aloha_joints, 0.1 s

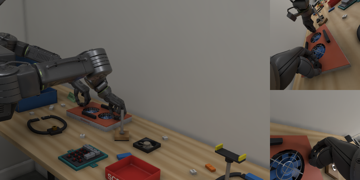R joints 97 3 -122 75 70 -78 121, 593 -25 44, 0 0 -100, 76 -65 1, 18, tips 12 23 104, 20 54 105, 5 54 105, -9 36 47, -18 35 43. L joints 92 55 -112 94 110 -35 -32, 543 208 44, 0 0 -100, -52 85 0, 19, tips 13 -24 104, 20 -56 105, 5 -54 105, -9 -36 47, -18 -35 43. Torso joints 670. Base. Camera -202 -1167 629, 59 75 -31, 79 -61 3
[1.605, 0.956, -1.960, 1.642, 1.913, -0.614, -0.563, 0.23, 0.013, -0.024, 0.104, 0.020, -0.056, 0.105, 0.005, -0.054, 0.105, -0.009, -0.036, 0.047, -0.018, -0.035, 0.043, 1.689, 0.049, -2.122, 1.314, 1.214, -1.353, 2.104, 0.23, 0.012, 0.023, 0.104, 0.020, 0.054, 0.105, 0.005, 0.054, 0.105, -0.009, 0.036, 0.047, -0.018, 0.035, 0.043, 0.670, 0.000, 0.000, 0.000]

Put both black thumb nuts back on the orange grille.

[1.608, 0.956, -1.962, 1.646, 1.909, -0.614, -0.557, 0.04, 0.012, -0.034, 0.101, 0.019, -0.052, 0.104, 0.005, -0.050, 0.104, -0.009, -0.036, 0.047, -0.018, -0.035, 0.042, 1.689, 0.048, -2.119, 1.312, 1.221, -1.356, 2.100, 0.05, 0.015, 0.033, 0.102, 0.019, 0.049, 0.104, 0.005, 0.049, 0.103, -0.009, 0.036, 0.046, -0.018, 0.034, 0.044, 0.671, 0.000, 0.000, 0.000]
